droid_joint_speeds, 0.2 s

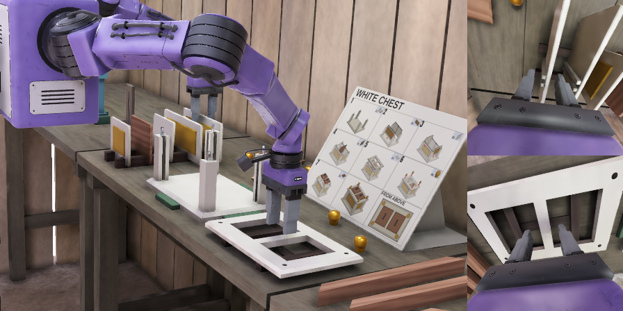R joints 111 65 41 107 -71 -69 55, 454 -348 881, 0 0 -100, -3 100 0, 52. L joints 101 37 47 54 -37 -79 121, 629 390 935, 0 0 -100, -100 -3 0, 42. Torso joints 819. Base. Camera -353 -1617 1417, 46 85 -26, 88 -47 5

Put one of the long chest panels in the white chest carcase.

[0.00, 0.00, 0.00, 0.00, 0.00, 0.00, 0.00, 0.44, 0.00, 0.00, 0.00, -0.01, 0.00, 0.00, 0.00, 0.91, 0.000, 0.000, 0.000, 0.00]
